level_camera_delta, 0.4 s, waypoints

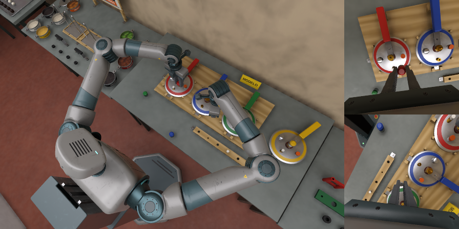R 103 983 388, 0 100 -1, 25 1 97, 12. L -81 990 594, 1 100 -1, 76 -1 -65, 28. Base. Camera 1961, -11 92 37, 99 12 0

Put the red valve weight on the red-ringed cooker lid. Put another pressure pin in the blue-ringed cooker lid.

R446504580501497499488 L493507556501500500490 B500500500
